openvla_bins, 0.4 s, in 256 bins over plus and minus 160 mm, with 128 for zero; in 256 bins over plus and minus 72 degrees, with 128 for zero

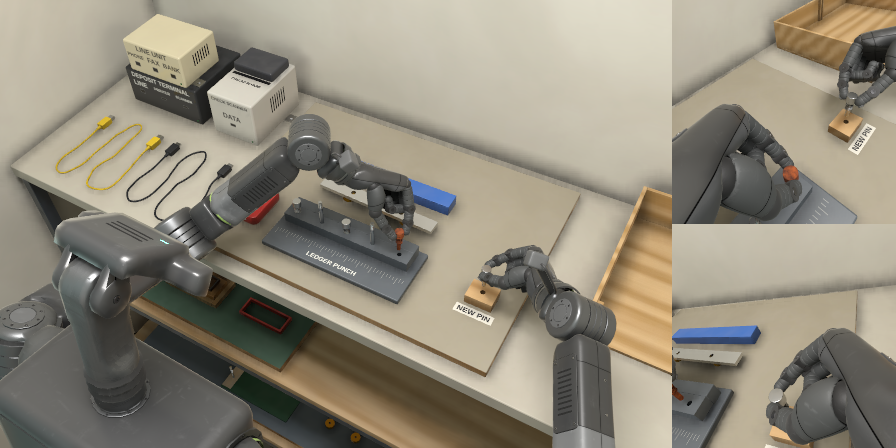R 253 77 1157, -65 11 75, 52 -65 55, 4, tips 15 33 124, 17 58 125, 6 45 63, -10 42 57, -22 42 51. L 109 10 1200, 27 90 33, -89 37 -28, 4, tips 15 -32 124, 16 -57 126, 7 -45 63, -10 -42 56, -22 -42 51. Base. Camera 1876, -6 -67 -74

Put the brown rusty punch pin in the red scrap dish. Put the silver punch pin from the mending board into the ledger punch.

120 110 113 129 128 128 0 128 128 128 128 128 128 128 128 128 128 128 128 128 128 128 106 95 107 129 130 129 0 128 128 128 128 128 128 128 128 128 128 128 128 128 128 128 128 128 128
